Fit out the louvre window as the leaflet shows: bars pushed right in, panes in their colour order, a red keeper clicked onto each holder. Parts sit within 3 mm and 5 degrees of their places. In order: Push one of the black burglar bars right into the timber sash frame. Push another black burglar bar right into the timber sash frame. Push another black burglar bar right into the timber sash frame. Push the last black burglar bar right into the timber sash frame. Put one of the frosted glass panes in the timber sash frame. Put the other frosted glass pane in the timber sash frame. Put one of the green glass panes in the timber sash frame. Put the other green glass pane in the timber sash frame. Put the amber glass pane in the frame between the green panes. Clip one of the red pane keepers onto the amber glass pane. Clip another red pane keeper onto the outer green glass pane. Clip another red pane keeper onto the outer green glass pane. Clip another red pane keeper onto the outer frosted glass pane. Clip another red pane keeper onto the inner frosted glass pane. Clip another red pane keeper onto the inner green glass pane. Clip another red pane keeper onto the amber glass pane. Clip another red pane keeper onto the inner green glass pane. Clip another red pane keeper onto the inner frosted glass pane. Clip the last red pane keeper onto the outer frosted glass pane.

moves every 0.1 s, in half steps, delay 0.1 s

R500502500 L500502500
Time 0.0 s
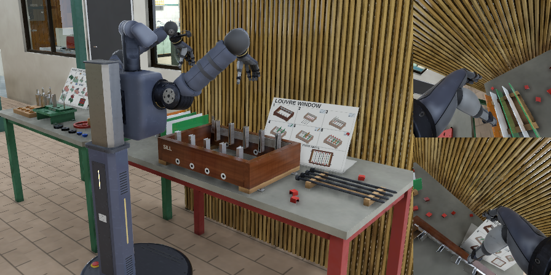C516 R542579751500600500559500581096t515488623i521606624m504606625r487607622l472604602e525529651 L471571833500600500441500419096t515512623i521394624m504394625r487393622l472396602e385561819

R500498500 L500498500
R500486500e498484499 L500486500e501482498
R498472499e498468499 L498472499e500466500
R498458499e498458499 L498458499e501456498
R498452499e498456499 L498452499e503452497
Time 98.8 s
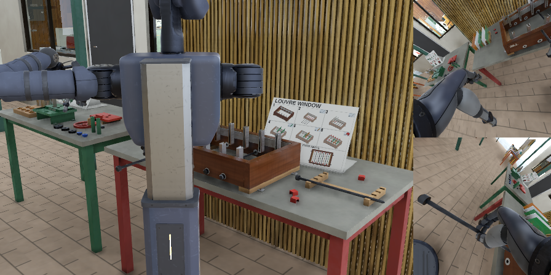C516 R442638643500600500428500569005t515537624i523557625m506558625r490543556l478542551e530569664 L369588657500600500467500406096t515512623i521394624m504394625r487393622l472396602e338553559

R500594500e511580476
R501580498e518582471
R503564499e520572470
R503534499e515542481
R500512500
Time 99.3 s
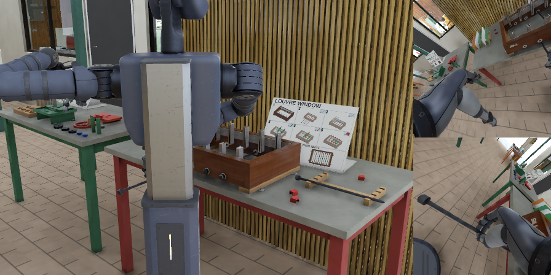C516 R442659643501600500428501569005t515537624i523557625m506558625r490543556l478542551e532590658 L369588656500600500467500406096t515512623i521394624m504394625r487393622l472396602e338553559

hold
R500500500
hold
hold
hold
R507500508498502504500
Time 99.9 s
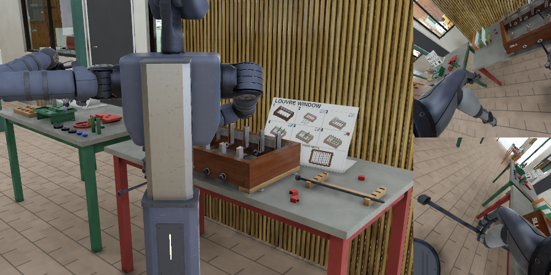C516 R442659643500600500428500569005t515537624i523557625m506558625r490543556l478542551e533592657 L369588656500600500467500406096t515512623i521394624m504394625r487393622l472396602e338553559

R515498516496502505500
R512498512497502503500
Rt501514495
hold
hold
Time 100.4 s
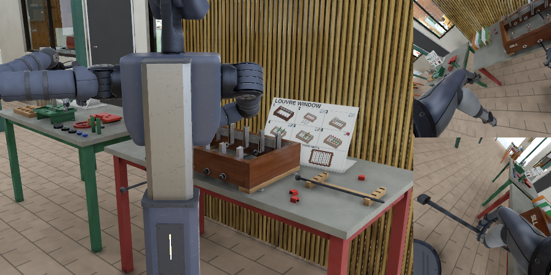C516 R444659646498600498429500570005t515537624i523557625m506558625r490543556l478542551e537591657 L369588657500600500467500406096t515512623i521394624m504394625r487393622l472396602e338553559

hold
hold
hold
R503502497
R504504495
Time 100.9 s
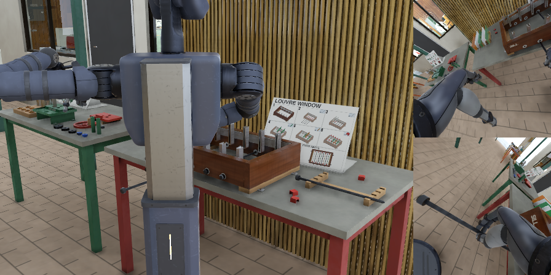C516 R444659645498600498429500570005t514537624i523557625m506558625r490543556l478542551e537591657 L369588657500600500467500406096t515512623i521394624m504394625r487393622l472396602e338553559

R504504495
hold
hold
hold
hold
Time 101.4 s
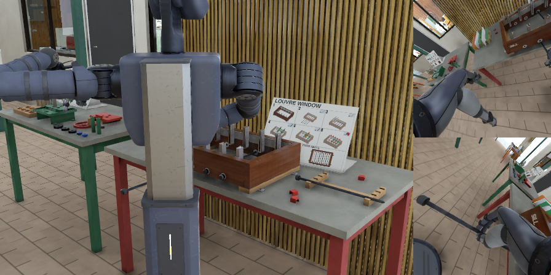C516 R445659645498600498429500570005t514537624i523557625m506558625r490543556l478542551e537591657 L369588656500600500467500406096t515512623i521394624m504394625r487393622l472396602e338553559

hold
hold
R503498503
R505494509
R507496510
R509498509
